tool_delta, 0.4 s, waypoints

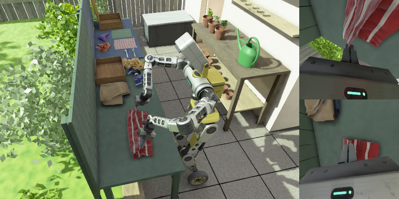R -139 1200 1289, -47 83 28, 86 38 33, 2. L -90 1199 877, -39 83 -39, 88 47 11, 2. Base. Camera 2112, -2 66 75, 100 3 0

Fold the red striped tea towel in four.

R493526509508502503498 L504532505509500497498 B500500500
